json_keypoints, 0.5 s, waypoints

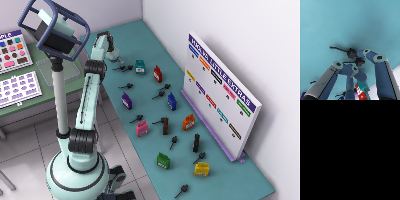R 360 606 871, 26 -1 -97, 97 -3 26, 41, tips 0 28 102, 25 14 147, -25 14 147. Base. Camera -35 -839 2231, 26 59 -76, 91 -42 -2
{"arm": {"points": [329.0, 606.5, 986.6, 330.7, 606.8, 862.8, 389.3, 604.8, 878.5], "thumb": [0.0, 28.1, 102.2], "index": [24.8, 14.1, 146.6], "middle": [-24.8, 14.1, 146.6]}, "base": [0.0, 0.0, 0.000]}

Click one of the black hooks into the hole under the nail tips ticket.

{"arm": {"points": [330.4, 605.2, 953.5, 332.2, 605.6, 829.7, 391.1, 604.2, 845.6], "thumb": [0.0, 28.0, 101.4], "index": [25.1, 14.6, 146.9], "middle": [-25.1, 14.6, 146.9]}}
